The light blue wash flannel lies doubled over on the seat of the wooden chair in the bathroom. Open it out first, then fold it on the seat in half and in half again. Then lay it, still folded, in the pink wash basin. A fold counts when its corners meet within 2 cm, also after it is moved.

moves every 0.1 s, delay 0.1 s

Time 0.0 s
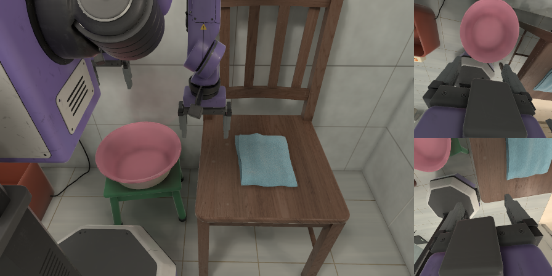C544 R498628384500600500600500499094e496489392 L424630443500600500600500499094e356535414

hold
R503500501500497500500 L491500497
R509500504500492500500 L478500492
R516500507500486500500 L461500487
R521499510500481500500 L447500482
R524499511500478500500 L439500479
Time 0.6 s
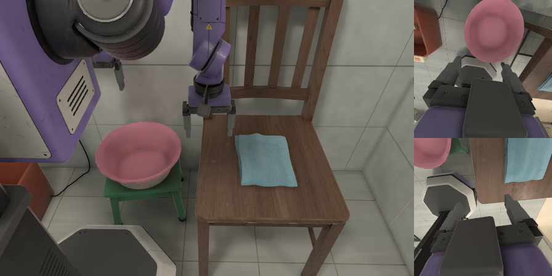C544 R501628386500600500600500509094e498489391 L416630440500600500600500499094e351533414

R526499512500476500500 L435500477
R526500512500476499500 L434500476
R526500512500476499500 L434500476
R526500512500476499500 L434500477
R527500512500476500500 L433500477
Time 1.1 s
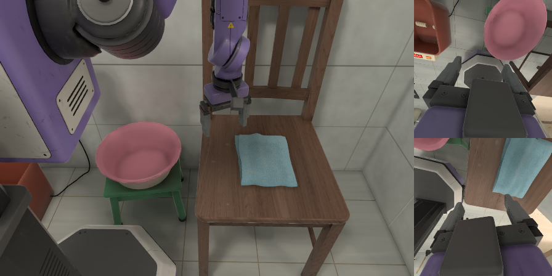C544 R511628391500600500591500542094e506489386 L390630430501600501600499499094e327526410

R527500512500476500500 L433500477
R527500512500476500500 L434500476
R526499512500476500500 L440500478
R526499512500476500500 L450500482
R526500512501476500500 L465500488
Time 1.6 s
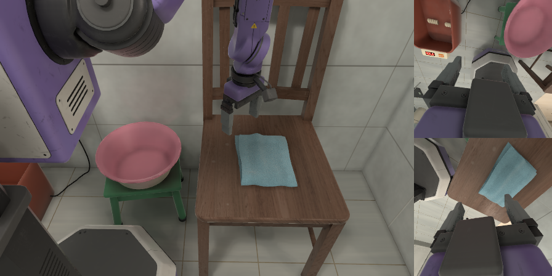C544 R522628396500600499571501570094e518491377 L363630421501600501600499499094e305522397

R526500512501476500500 L481500493
R526500512500476499500
R526500512500476499500
R526500512500476499500
R526500513500476500500
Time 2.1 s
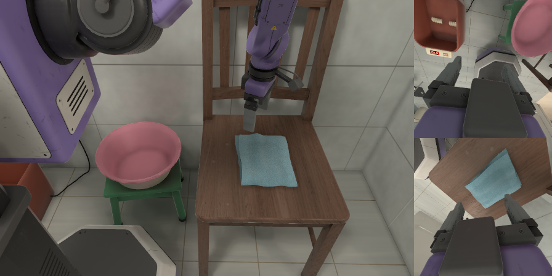C544 R533628401500600500543500591094e528496367 L357630419501600500600499499094e299521391

R526500512500476500500e516517484
R526500512500476500500e511514490
R524500511500478500500e507511497
R520499509500482500500e505508499
R513500506500488500500
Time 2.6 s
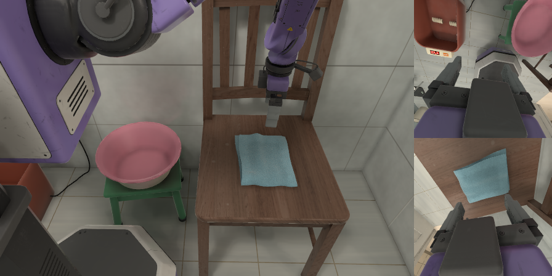C544 R543628406500600500510500599094e535503361 L357630419500600500600500499094e299521391

R508500504501493500500
R503500501
hold
R500499500
hold
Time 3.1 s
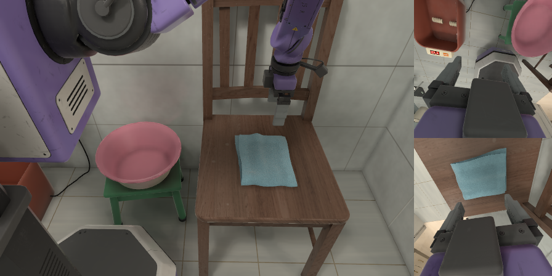C544 R546628407500600500501500600094e536504360 L357630419500600500600500499094e299521392

R500500500 L500501500
R500504500e499504501 L500504500e499506499
R500510500e499510501 L500510500e499512499
R500517500e499517501 L500517500e499519499
R500524500e500524501 L500524500e500524501
R500531500e501530502 L500531500e502529502
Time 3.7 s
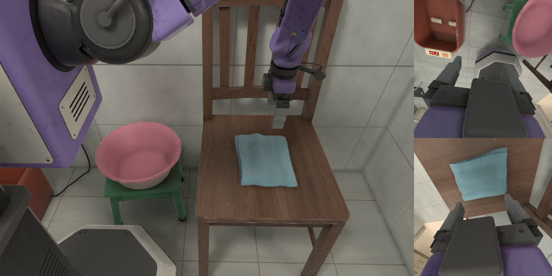C544 R546631407500600500502500600094e536507360 L357634419500600500600500499094e299524391

R500533500e501531502 L500533500e502530502
R500532500e501531502 L500532500e501531502
R500528500e500528501 L500528500e500528500
R499526500e500527500 L500526500e500527500
R499526500e500527500 L500526500e500527500
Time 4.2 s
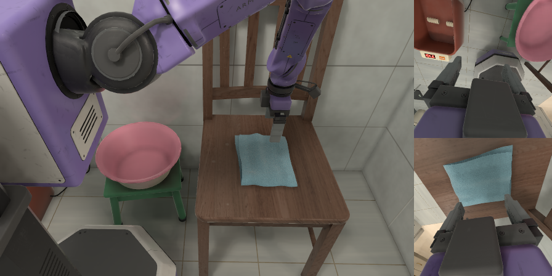C544 R546644407500600500502500600094e536519361 L357647419500600500600500499094e299536392

R500527500e500527500 L500527500e500527500
R500527500e500527500 L500527500e500527500
R500526500e500527500 L500526500e500527500
R500525500e500526500 L500525500e500526500
R500525500e500525500 L500525500e500525500
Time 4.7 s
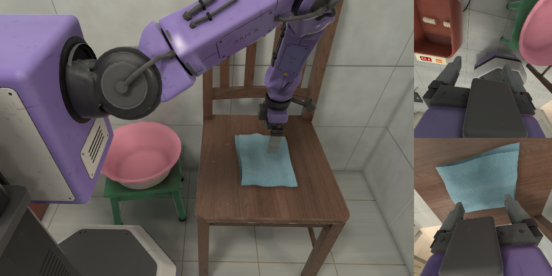C544 R546655407500600500502500600094e536530361 L357658419500600500600500499094e299547392

R500524500e500525500 L500525500e500525500
R500524500e500525500 L500525500e500525500
R500523500e499524499 L500523500e499524499
R500519500e498521498 L500519500e498522497
R500512500e498515498 L499512500e498515497
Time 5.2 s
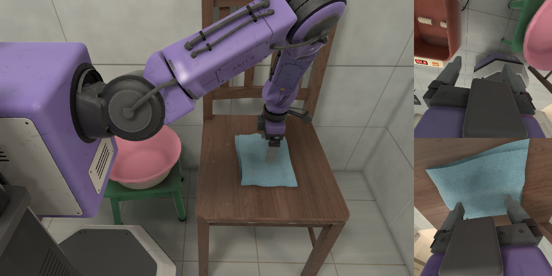C544 R546665407500600500502500600094e536540361 L357668419500600500600500499094e299557392

Re499507499 Le499508498
hold
hold
hold
R500501500
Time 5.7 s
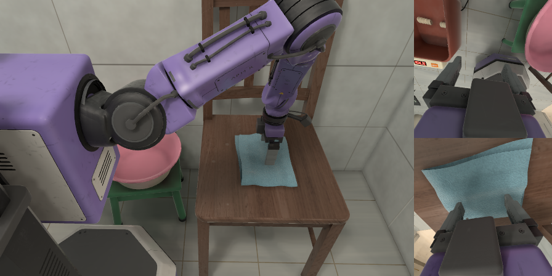C544 R546667407500600500502500600094e535544360 L357670419500600500600500499094e299561391

hold
R500501500
R500503500
R500505500
R500507500
R500508500
R500508500
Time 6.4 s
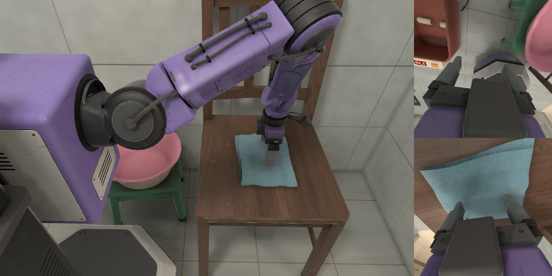C544 R546669408500600500502500600094e536545361 L357670419500600500600500499094e299561391

R500507500
R500507500
R500507500
R500508500
R500508500
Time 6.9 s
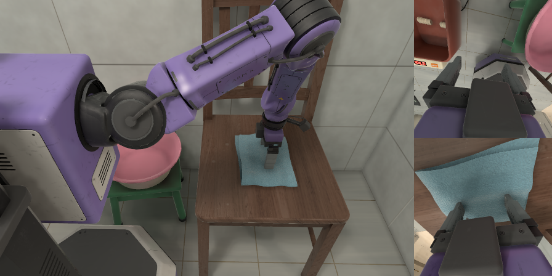C544 R546672407500600500502500600094e536547362 L357670419500600500600500499094e299561391

R500508499
R500507500
R500499500
R500499500
hold
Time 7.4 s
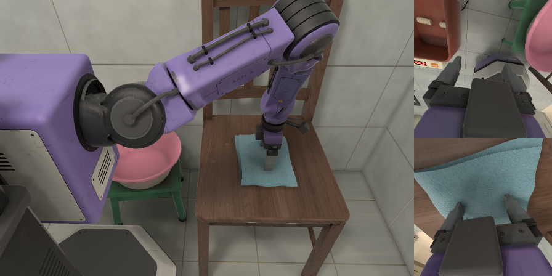C544 R546674408500600500502500600094e537549363 L357670419501600500600499499094e299561391

hold
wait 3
R500502500
R500503500499501499500
R503503500499506499500
R506503500500511500500
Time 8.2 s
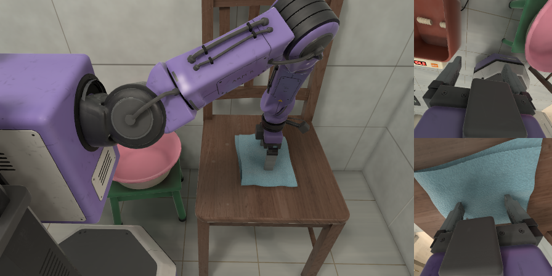C544 R546674408500600500502500600094e537548363 L357670419500600500600500499094e299561391

R509502501500517500500
R512502501500520500500
R514502501500523500500
R514502501500523500500
R514502501500524500500
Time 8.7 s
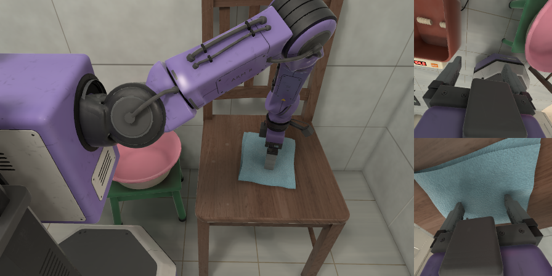C544 R550674408500600500527500596094e536548364 L357670419500600500600500499094e299561391

R514502501500524500500
R514502501500524500500
R515502501500524500500
R514502501500524500500
R515502502500524500500
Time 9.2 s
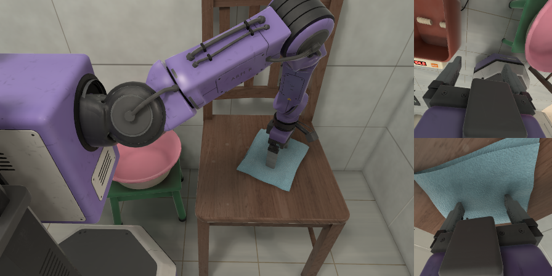C544 R555674409500600500557500582094e536549366 L357670419500600500600500499094e299561391

R514502502499523500500
R514502502499523500500
R514502501500524500500
R514502501500524500500
R514502501500524499500
